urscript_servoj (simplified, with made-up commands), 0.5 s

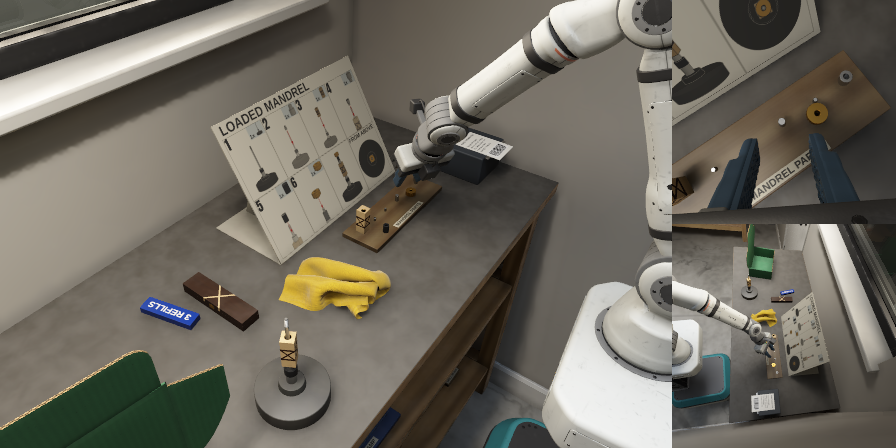R joints 6 17 122 -47 20 -110, 576 -109 97, 41 -29 -86, -57 -82 1, 38. Torso joints 465. Camera 190 775 752, 42 -65 -63, -84 -54 0
servoj([0.1029, 0.3054, 2.1239, -0.8169, 0.3494, -1.9212])
rq_move(168)
set_torso([0.465])

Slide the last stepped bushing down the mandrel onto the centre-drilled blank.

servoj([0.2526, 0.4059, 2.0045, -0.9745, 0.3683, -1.7206])
